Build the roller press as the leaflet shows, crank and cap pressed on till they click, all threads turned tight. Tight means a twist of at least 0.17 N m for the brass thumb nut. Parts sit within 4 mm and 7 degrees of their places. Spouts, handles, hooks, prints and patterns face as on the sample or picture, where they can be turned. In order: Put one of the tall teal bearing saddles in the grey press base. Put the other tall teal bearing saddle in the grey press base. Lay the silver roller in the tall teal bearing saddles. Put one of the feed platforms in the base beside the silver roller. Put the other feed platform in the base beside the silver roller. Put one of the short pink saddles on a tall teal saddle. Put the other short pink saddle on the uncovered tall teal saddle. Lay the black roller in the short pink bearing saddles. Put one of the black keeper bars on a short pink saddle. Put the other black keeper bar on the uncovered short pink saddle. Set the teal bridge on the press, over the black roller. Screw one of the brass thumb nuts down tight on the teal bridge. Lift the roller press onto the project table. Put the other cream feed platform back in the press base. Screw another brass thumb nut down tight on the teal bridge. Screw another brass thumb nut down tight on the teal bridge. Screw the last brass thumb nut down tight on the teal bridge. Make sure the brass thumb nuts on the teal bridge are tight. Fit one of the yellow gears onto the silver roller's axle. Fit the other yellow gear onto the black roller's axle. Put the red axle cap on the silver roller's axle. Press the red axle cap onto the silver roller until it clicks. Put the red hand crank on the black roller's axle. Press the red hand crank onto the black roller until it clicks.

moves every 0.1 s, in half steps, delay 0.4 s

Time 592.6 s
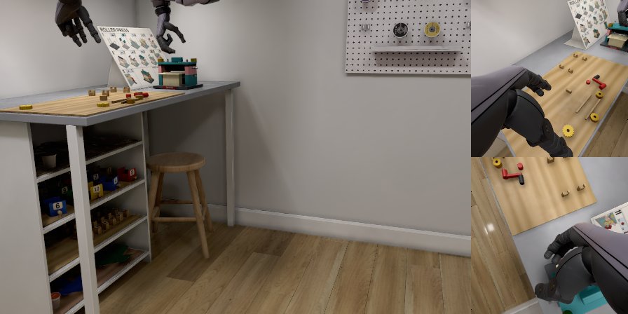C514 R438499738570572503432567470044t515518625i523576625m505576625r489540566l473538559e474450689 L392494598534590526566497425096t515510624i526396625m505396626r489460566l473462559e451421521

R491550469470440530500
R493552470471442532500
R494550472472444533500
R495548473474446534500
R494542477478454531500
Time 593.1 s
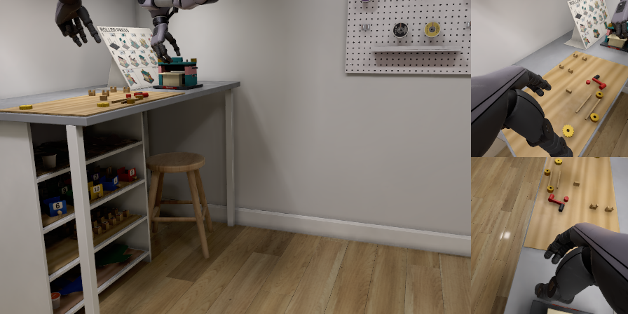C514 R435512729548586515454539420044t515518625i523576625m505576625r489540566l473538559e473451686 L391494598534591526566497425096t515510624i526396625m505396626r489460566l473462559e451421521

R495536482482462527500
R496528485487470522500
R498520490489478517500
R498514495493486510500
R498506499497494505500
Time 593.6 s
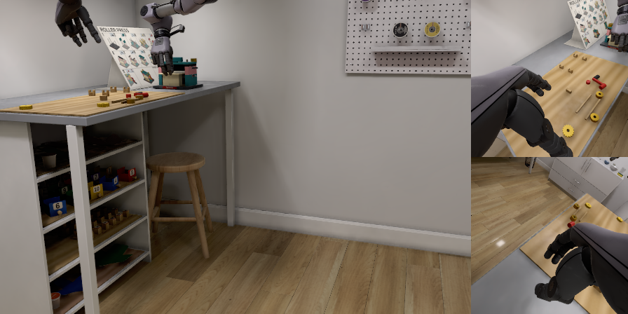C514 R432525721514599507494508401044t515518625i523576625m505576625r489540566l473538559e472451686 L392494598534591526566497425096t515510624i526396625m505396626r489460566l473462559e451421521

hold
hold
hold
hold
B497500505
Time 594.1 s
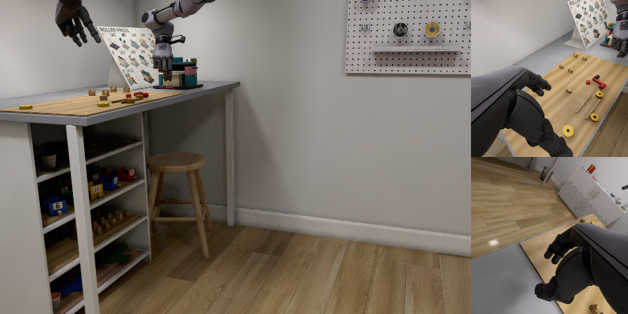C514 R430530718500600500511500401044t515518625i523576625m505576625r489540566l473538559e470451687 L391494598534590526566497425096t515510624i526396625m505396626r489460566l473462559e451421521

B492501515
B485502527
B479502538
B474503548
B469503557
B465503565
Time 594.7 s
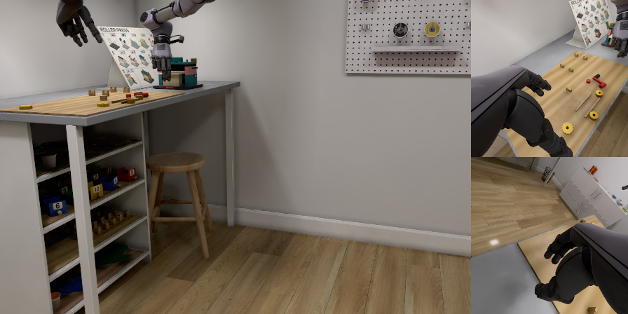C514 R429530716500600500514500401044t515518625i523576625m505576625r489540566l473538559e470451686 L394494595533590527568497427096t515510624i526396625m505396626r489460566l473462559e454421520

B461503572
B459503576
B458503577
B456503579
B457503578
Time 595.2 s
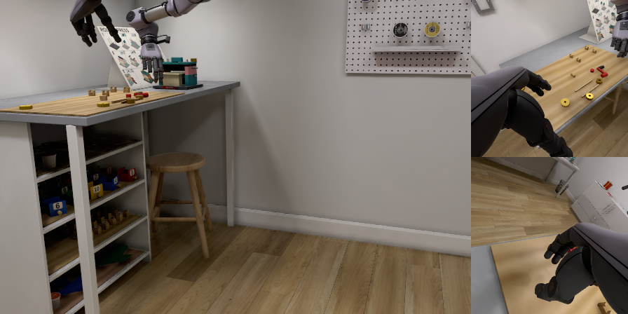C514 R421530699500600500534500406044t515518625i523576625m505576625r489540566l473538559e468451679 L412494573527590533582497443096t515510624i526396625m505396626r489460566l473462559e483421512

B459502575
B462502571
B464503566
B469503557
R500500500 B474503548
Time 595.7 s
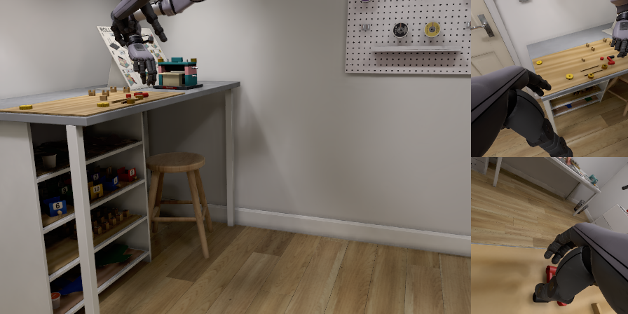C514 R418530673500600500559500420044t515518625i523576625m505576625r489540566l473538559e468451667 L444494550516590539595496469096t515510624i526396625m505396626r489460566l473462559e530421512

B480502537
B485501527
B491501516
hold
hold
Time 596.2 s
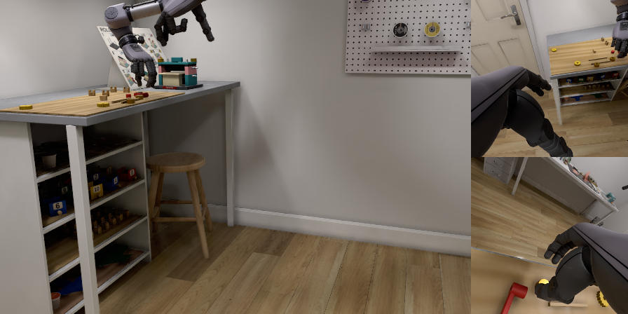C514 R419530654500600500575500434044t515518625i523576625m505576625r489540566l473538559e470451658 L472494539507590542599497490096t515510624i526396625m505396626r489460566l473462559e566421521

hold
hold
hold
hold
R499494502500486500500
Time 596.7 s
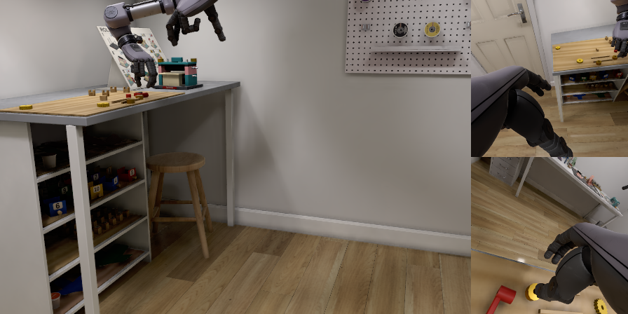C514 R420530650500600500578500437044t515518625i523576625m505576625r489540566l473538559e471451656 L477494538506590542600497494096t515510624i526396625m505396626r489460566l473462559e574421525

R496490503500470500500
R495494502500462500500
R496500503500460500500
R497504501500472500500
R499510502501486498500
R500508500
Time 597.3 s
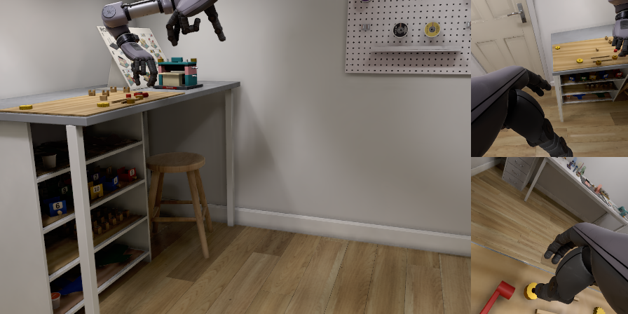C514 R420529651500600500586500449044t515518625i523576625m505576625r489540566l473538559e470450655 L477494538506591542600497494096t515510624i526396625m505396626r489460566l473462559e574421525

hold
hold
hold
R496502503494500504500
R494504504487500505500
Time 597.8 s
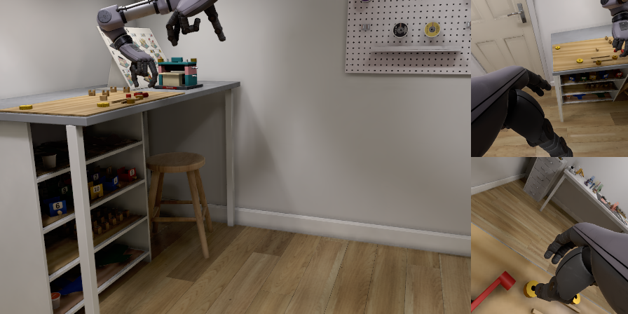C514 R419530651500600500594500465044t515518625i523576625m505576625r489540566l473538559e466450650 L477494538506590542600497494096t515510624i526396625m505396626r489460566l473462559e574421525

R489508508479500505500
R486510506471500508500
R485512508469500509500
R488514507471500508500
R489518504479500507500
R492522503487500505500
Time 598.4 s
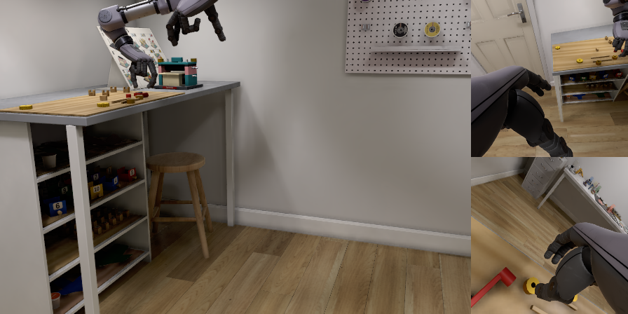C514 R418531651498600491593499464044t515518625i523576625m505576625r489540566l473538559e465449653 L477494538506590542600497494096t515510624i526396625m505396626r489460566l473462559e574421525

R497524501
R497520501t500503500i500498500m500499500
R500516500t500506500i500495500m500495500
R500510500
Rt500505500i500495500m500495500
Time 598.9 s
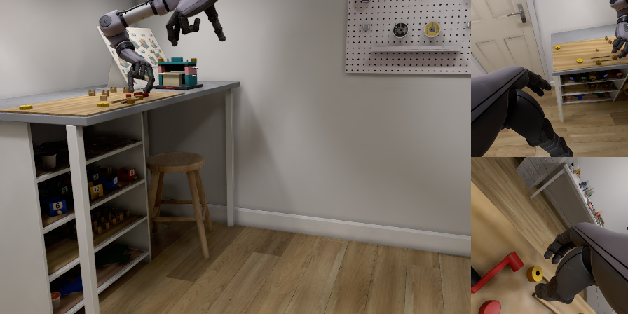C514 R415536652492595470594497465044t515518625i523576625m505576625r489540566l473538559e460447659 L477494538506590542600497494096t515510624i526396625m505396626r489460566l473462559e574421525

Rt500505500i500495500m500495500
Rt500505500i500495500m500495500
Rt500505500i500495500m500495500
Rt500505500i500495500m500495500
Rt500500499i500499500m500495500
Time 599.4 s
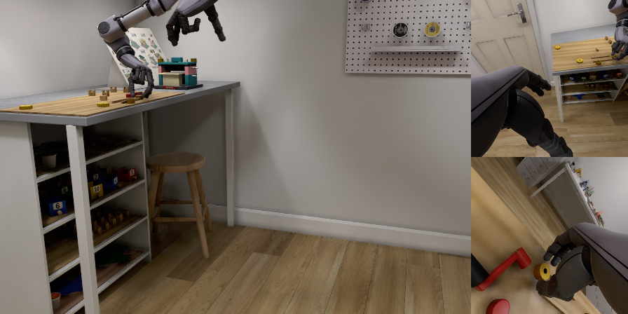C514 R414539652492595469594497465032t515523625i523571625m505571625r489540566l473538559e455445658 L477494538506590542600497494096t515510624i526396625m505396626r489460566l473462559e574421525

Rm500495500
Rm500495500
Ri500499500m500500499
Rt501506499i500497499m500499499
Rt501509499i500496499m500499499r500500497l500500497
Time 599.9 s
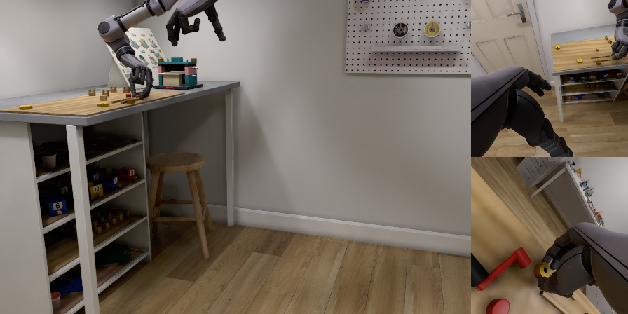C514 R414539652492595469594497465021t514528625i522566626m505563625r489540566l473538559e456445658 L477494538506590542600497494096t515510624i526396625m505396626r489460566l473462559e574421525

Rt501508499m500498499
Ri500495499m500497499r500500497
Rt501508498i500494499r500500497l500500498
Rt501509497i499493498m500497499l500500498
R500498500t501510497r500500497l500500498
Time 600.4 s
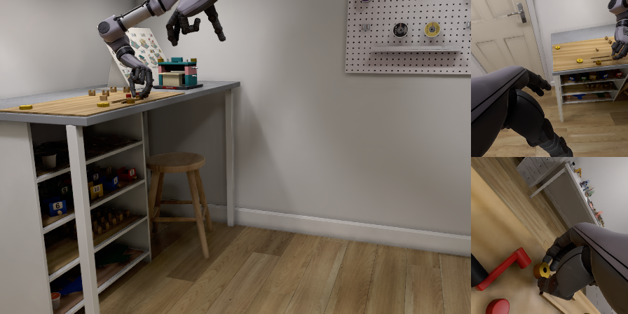C514 R414539652492595469594497465019t515528624i522565625m505560625r489540565l473538558e456445658 L477494538506590542600497494096t515510624i526396625m505396626r489460566l473462559e574421525

R500480500t501511497i499492498m500496499r500501497l500501498
R498456504i499491498l500501498
R495440524505506498500r500501497l500501498
R487430549509512495500t501513497i499490497r500501498l500501498
R478434572512518495500t501514496i499489497m500496498
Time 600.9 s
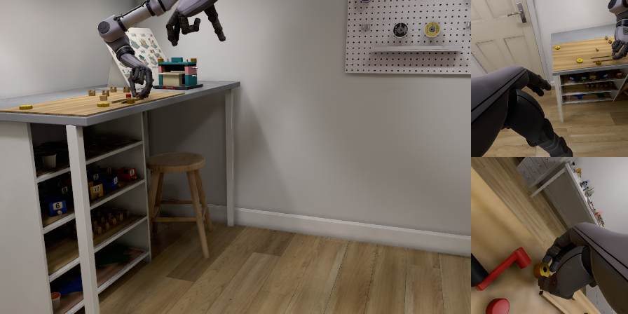C514 R414539652492595469594497465017t515530624i522566625m505558624r489540560l473538555e456445658 L477494538506590542600497494096t515510624i526396625m505396626r489460566l473462559e574421525

R475440583512520493500r500501499l500501499
R474444590513522491500t502514496
R472446589514522494500
R473446587514522494500
R473446587514522494500
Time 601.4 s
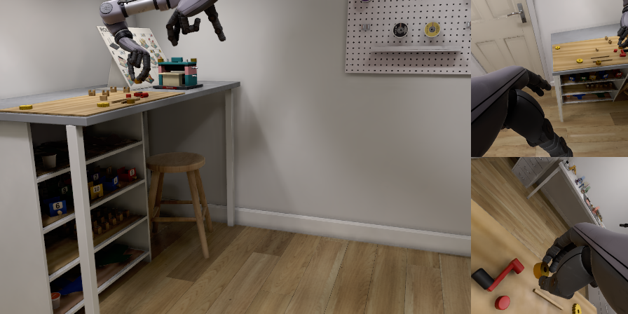C514 R412524661491597476590497457016t514530624i522565626m505558624r488542556l472540551e464446668 L477494538506590542600497494096t515510624i526396625m505396626r489460566l473462559e574421525

R475450582514520494500
R478454572512518495500
R482466558509514495500
R485476548509512495500
R489486535508508497500
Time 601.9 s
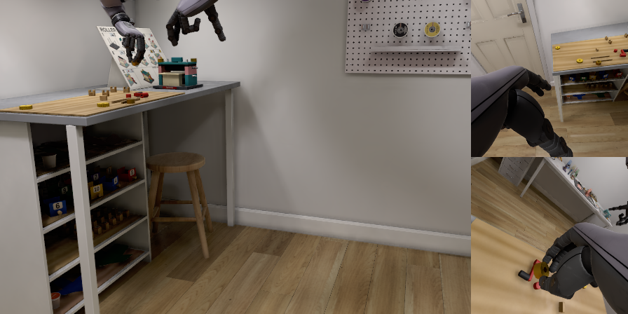C514 R404509685494599490580499440016t514530624i522565626m505558624r488543556l472540551e459439683 L477494538506590542600497494096t515510624i526396625m505396626r489460566l473462559e574421525

R492494525505506498500
R496500512
hold
Rt503514496
hold
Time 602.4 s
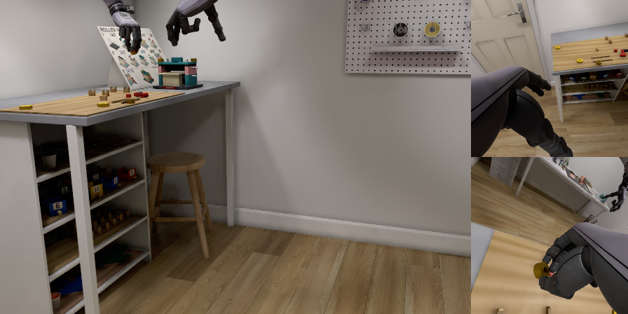C514 R400501701498600500571501430016t514530624i522565626m505558624r488543556l472540551e453432689 L477494538506590542600497494096t515510624i526396625m505396626r489460566l473462559e574421525

B501500499
B506496492
B515490480
B525482466
B534474453
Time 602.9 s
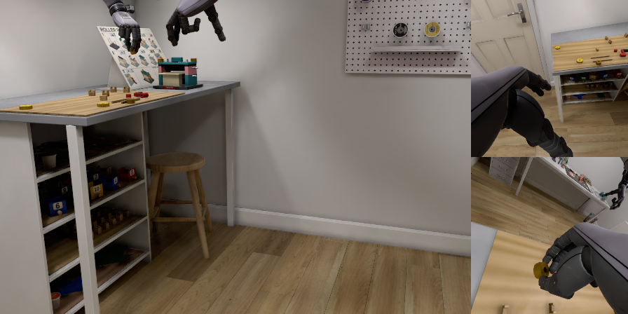C514 R399501702498600501570502429016t514530624i522565626m505558624r488543556l472540551e451431689 L477494538506590542600497494096t515510624i526396625m505396626r489460566l473462559e574421525

B542468441
B547464434
B550461429
B550461428
B549462430
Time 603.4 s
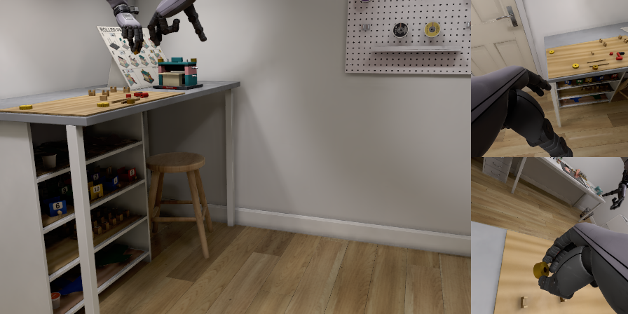C514 R400501717498600501564502423016t515530624i522565626m505558624r488543556l472540551e450431700 L462494546510591541599496485096t515510624i526396625m505396626r489460566l473462559e557421525

B546464434
B541469443
B533475453
B524482466
B514490480
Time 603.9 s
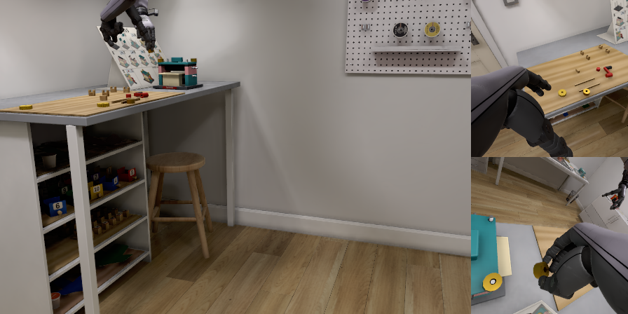C514 R407501759499600501542502409016t515530624i522565626m505558624r488543556l472540551e452431729 L423494578520591538591496460096t515510624i526396625m505396626r489460566l473462559e510421532

hold
hold
hold
hold
hold
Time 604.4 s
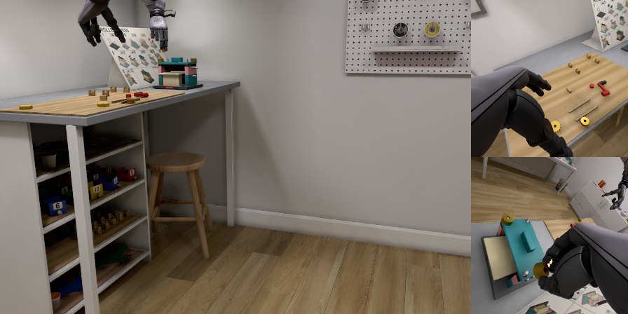C514 R417501784499600502527502404016t515530624i522565626m505558624r488543556l472540551e456431746 L404494602526590534584496446096t515510624i526396625m505396626r489460566l473462559e483421543

hold
R516510503498500499500
R530520506497502496500t503514496i499488496m500497499
R526518506
hold
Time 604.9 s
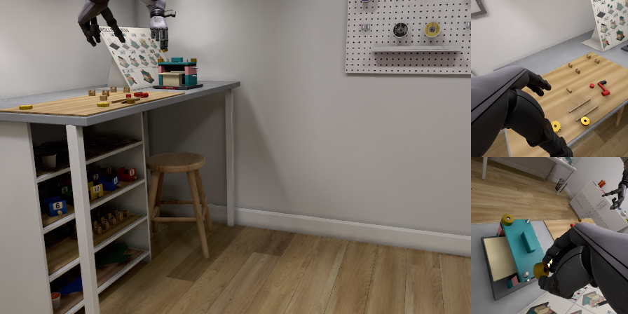C514 R417501783499600501527502404016t515530624i522565626m505558624r488543556l472540551e456431746 L405494601526590534584497446096t515510624i526396625m505396626r489460566l473462559e483421543

hold
hold
hold
R498502499
R495506497
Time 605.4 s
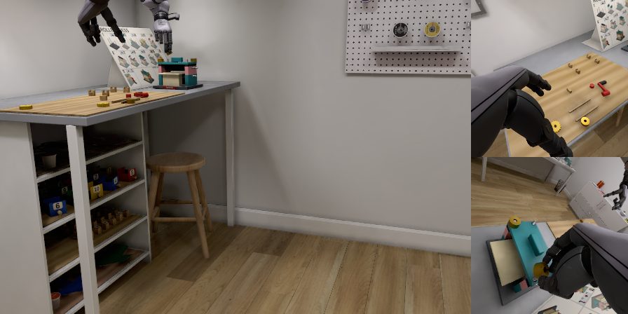C514 R421504784500600500526500403016t515530624i522565626m505557624r488543556l472540551e456431747 L405494601526590534584497446096t515510624i526396625m505396626r489460566l473462559e483421543

R493508496
R494510499
R494508499
R494508499499500502500
R494510499
R494510499
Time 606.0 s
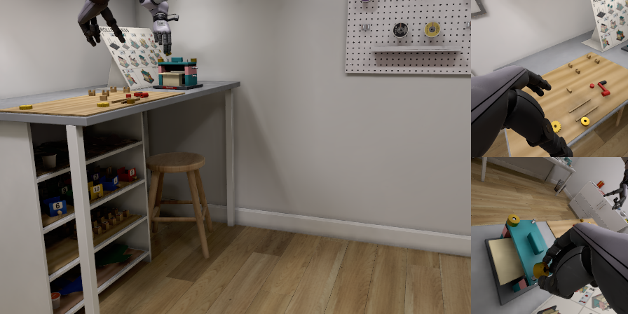C514 R420505783500600500526500404016t515530624i522565626m505557624r488543556l472540551e455431746 L405494601526591534584497446096t515510624i526396625m505396626r489460566l473462559e483421543

R494510499
R498510499
R500510500
R500510500t501514496m500498499
R499510502
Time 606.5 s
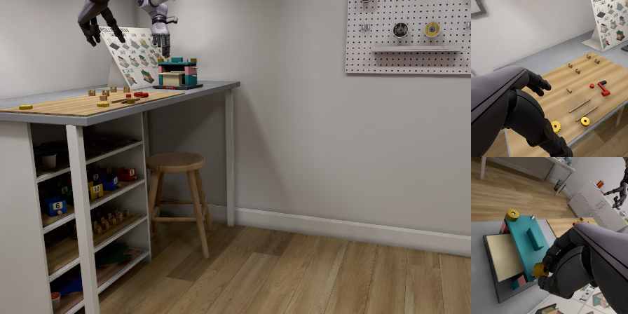C514 R418508783500600500526500404016t515530624i522565626m505557624r488543556l472540551e451431746 L405494601526591534584497446096t515510624i526396625m505396626r489460566l473462559e483421543

R500508500
R498506499
hold
hold
hold
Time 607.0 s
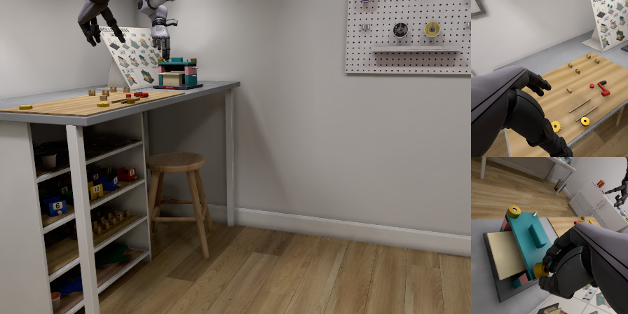C514 R418511783500600500526500403016t514530624i522565625m505557624r488543556l472540551e447430745 L405494601526590534584497446096t515510624i526396625m505396626r489460566l473462559e483421543

R508506502500546500500
R516508503500592500500
R520506505500610500500
R515506501498610499500t506513497m500497499
R506504496497614501500
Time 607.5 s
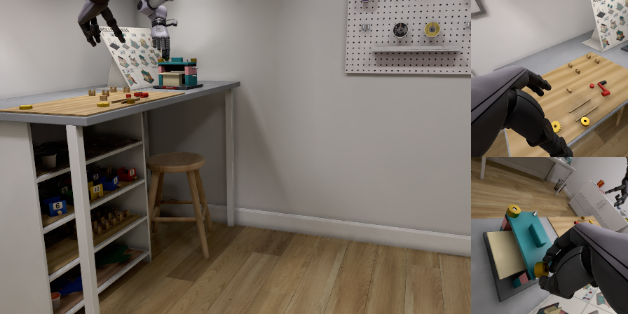C514 R418511783500600500523500403016t514530624i522565625m505557624r488543556l472540551e446429745 L405494601526591534584497446096t515510624i526396625m505396626r489460566l473462559e483421543

R504504493499612502500
R503504490499608502500t507514497m500501501
R503504490497606501500
R501504489498598504500t508515496i499490497
R501504489498588504500
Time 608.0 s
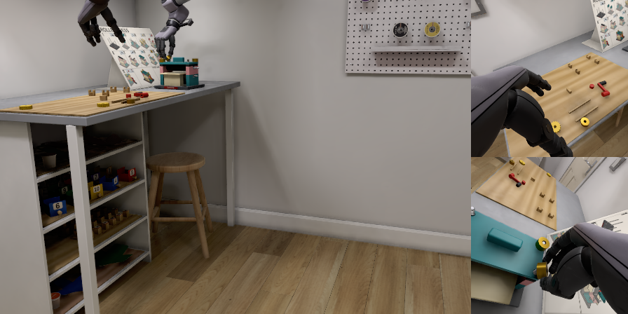C514 R420512785501600501430501429015t512530624i522564625m505555623r488543556l472540551e479429749 L405494602526590534584497446096t515510624i526396625m505396626r489460566l473462559e483421543

R498504490498582504500i499491497m500497498
R495504491501582503500
R494502490501580503500
R493502492501582503500
R494502495501592503500
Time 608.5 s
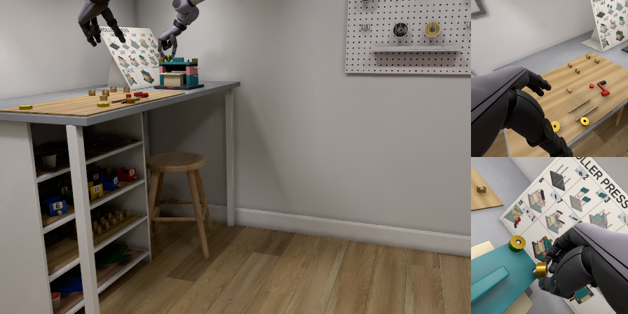C514 R421512785502600500400502509016t513529624i522564625m505556624r488543556l472540551e503425744 L405494601526590534584496446096t515510624i526396625m505396626r489460566l473462559e483421543

R493502496502602501500
R494502499502610501500
R494500499502610501500
R494500499502612501500
R495500497503614499500
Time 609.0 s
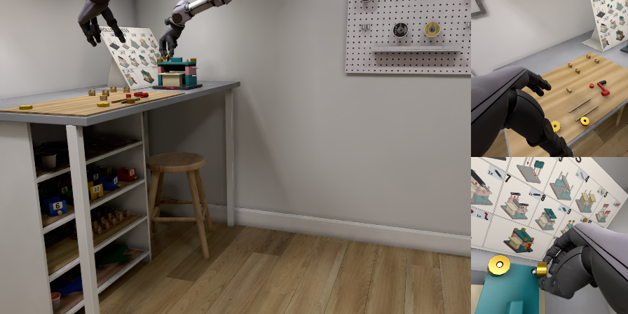C514 R421512784501600499436501577014t514529624i522564625m505553622r488543556l472540551e505436728 L405494601526590534584496446096t515510624i526396625m505396626r489460566l473462559e483421543

R495500497501614498500
R496500498501610498500t504512496i499487496
R496500500501612498500
R494500499500612500500t504509498i499490498
R495498502501612498500t501502500i500497500
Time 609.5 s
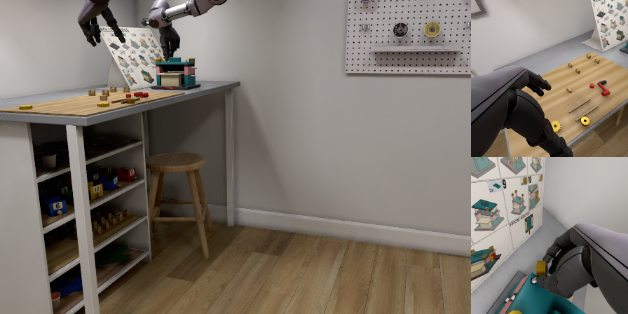C514 R421512784500600499531501595013t515531624i522566625m505553622r488543556l472540551e484448716 L405494601525591534584497446096t515510624i526396625m505396626r489460566l473462559e483421543

R496498504501602498500t500499500i500501500
R498496504501566498500m500501500
Rt502499500i500501499m500502500
Rt502499500
Rt502496500i500503500m500504500
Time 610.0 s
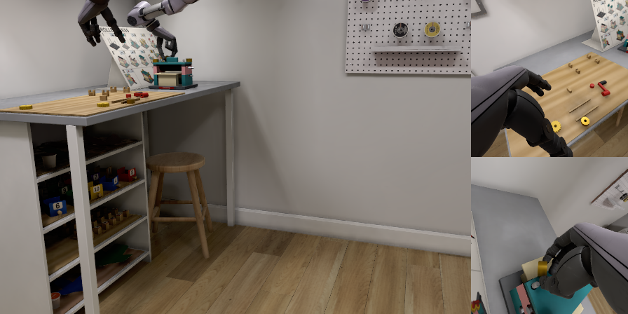C514 R420512783499600500597501525014t513530624i522567626m505553622r488543556l472540551e457446722 L405494601525591534584497446096t515510624i526396625m505396626r489460566l473462559e483421543

Rt502491500i501507500m500511501r500499503l500499503
Rt503488501i501507500m500516502r500498506l500499504
Rt503487501i500504500m500513502r500497507l500499504
Rt504488501i500499500m500508502r500499506l500499504
Rt503489501r500500504l500499504
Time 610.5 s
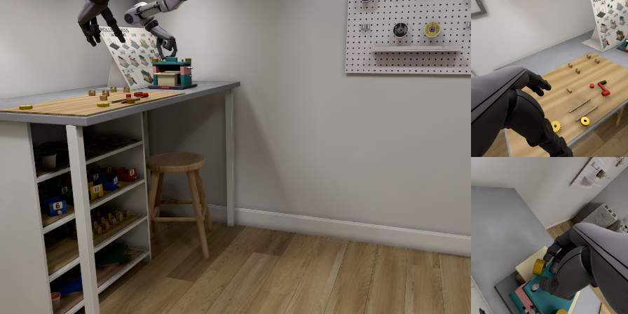C514 R420512783500600500600500506020t513529623i523570625m505557622r488543556l472540551e451443726 L405494601526590534584496446096t515510624i526396625m505396626r489460566l473462559e483421543

Rt503490501l500499503
hold
Rt502493501r500500501
Rl500500501
Rt502495501
